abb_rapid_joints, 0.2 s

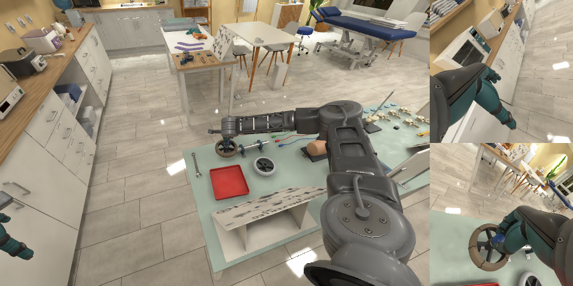R joints 63 87 -87 98 45 -66 96, 455 -626 123, -1 0 -100, 37 -93 0, 17, tips 15 30 124, 24 62 126, 6 62 125, -10 42 56. L joints 81 25 -62 96 49 -97 58, 600 60 391, 0 0 -100, -100 0 0, 96, tips 15 12 123, 21 -106 124, 4 -106 125, -13 -107 122. Torso joints 522. Head -60 47. Camera 200 -69 766, 35 -59 -73, -86 -51 0
T_ROB_R: MoveAbsJ [63.4,87.5,-86.6,98.4,45.1,-66.4,96.4], vmax, fine, tool0;
T_ROB_R: g_MoveTo 17.5;
T_ROB_R: Set_thumb [15.0,29.7,124.3];
T_ROB_R: Set_index [24.5,62.2,125.5];
T_ROB_R: Set_middle [5.5,62.1,125.0];
T_ROB_R: Set_ring [-10.0,42.1,56.4];
T_ROB_L: MoveAbsJ [80.9,24.7,-61.8,95.7,49.5,-97.4,57.7], vmax, fine, tool0;
T_ROB_L: g_MoveTo 96.0;
T_ROB_L: Set_thumb [15.1,12.0,123.1];
T_ROB_L: Set_index [21.1,-105.7,124.2];
T_ROB_L: Set_middle [4.0,-106.2,125.3];
T_ROB_L: Set_ring [-12.5,-106.9,121.5];
Set_torso [521.6];
Set_head [-59.5,47.0];

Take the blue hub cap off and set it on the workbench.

T_ROB_R: MoveAbsJ [64.2,90.0,-85.1,102.1,46.1,-69.8,96.9], vmax, fine, tool0;
T_ROB_R: g_MoveTo 2.5;
T_ROB_R: Set_thumb [17.9,50.7,117.3];
T_ROB_R: Set_index [21.5,49.2,121.5];
T_ROB_R: Set_middle [5.5,51.7,121.0];
T_ROB_R: Set_ring [-10.0,42.0,56.5];
Set_head [-59.4,47.0];
